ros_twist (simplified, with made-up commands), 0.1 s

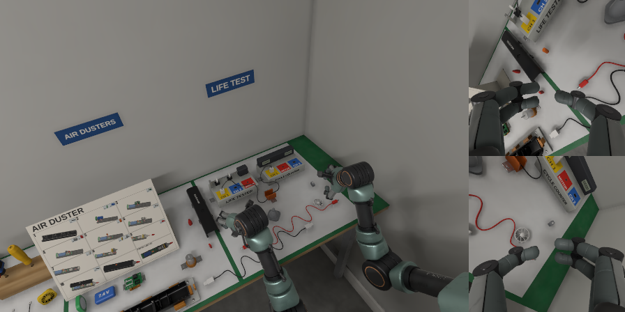R 638 -218 931, 61 -11 -79, 60 -58 55, 21, tips 0 -19 129, 12 19 130, -12 19 130. L 637 191 933, 58 10 -80, -62 -59 -52, 21, tips 0 20 129, 12 -18 131, -12 -18 131. Base. Camera 98 322 1731, 72 -24 -65, -41 -90 -12

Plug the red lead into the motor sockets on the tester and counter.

right_twist: {linear: {x: 0.008, y: 0.009, z: -0.003}, angular: {x: 0.00, y: 0.00, z: 0.00}}
right_gripper: {position: 0.021}
right_thumb: {thumb_x: 0.000, thumb_y: 0.000, thumb_z: 0.000}
right_index: {index_x: 0.000, index_y: 0.000, index_z: 0.000}
right_middle: {middle_x: 0.000, middle_y: 0.000, middle_z: 0.000}
left_twist: {linear: {x: 0.008, y: 0.010, z: -0.007}, angular: {x: -0.02, y: 0.01, z: 0.00}}
left_gripper: {position: 0.021}
left_thumb: {thumb_x: 0.000, thumb_y: 0.000, thumb_z: 0.000}
left_index: {index_x: 0.000, index_y: 0.000, index_z: 0.000}
left_middle: {middle_x: 0.000, middle_y: 0.000, middle_z: 0.000}
cmd_vel: {linear: {x: -0.067, y: -0.052}, angular: {z: 0.01}}
